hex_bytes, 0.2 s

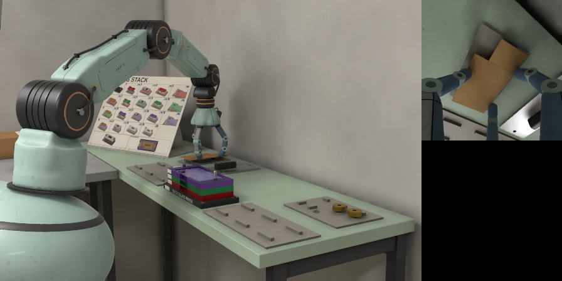R -20 342 1714, 0 100 0, 54 0 -84, 77, tips 0 -44 147, 41 26 147, -40 25 147. Base. Camera 374, 0 17 98, 100 2 0

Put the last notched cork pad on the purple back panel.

7FF8037308008008008F8800800800800800800800800800800800800
